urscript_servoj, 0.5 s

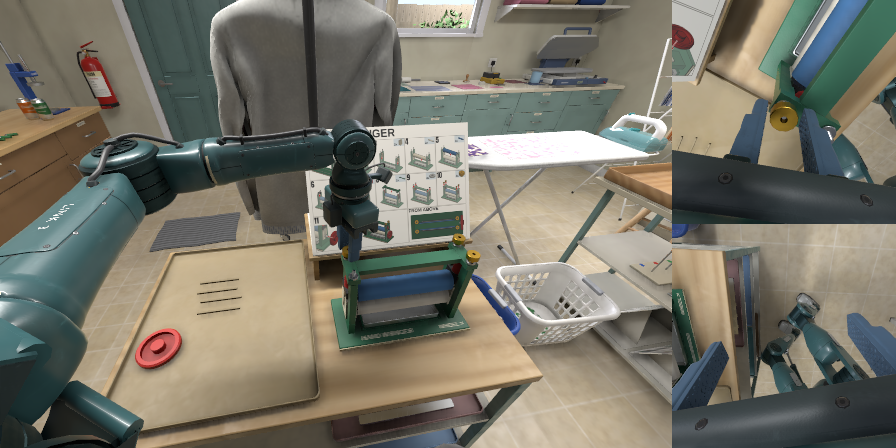R joints 123 71 -94 121 -66 107 -83, 337 -300 347, 0 0 -100, -69 -72 0, 110. L joints 91 37 -87 95 91 -93 -162, 485 152 211, 1 0 -100, -66 -75 0, 30. Torso joints 419. Base. Head 21 36. Camera 111 32 562, 75 29 -59, 36 -93 0
servoj([2.1442, 1.2388, -1.6399, 2.1067, -1.1566, 1.8759, -1.4506]) # right
rq_move(0) # right
servoj([1.5882, 0.6379, -1.5160, 1.6608, 1.5863, -1.6302, -2.8343]) # left
rq_move(185) # left
set_torso([0.419])
set_base([0.000, 0.000, 0.0000])
set_head([0.3728, 0.6367])

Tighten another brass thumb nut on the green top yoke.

servoj([1.6055, 0.6361, -1.5411, 1.6599, 1.5966, -1.6174, -2.1652]) # left
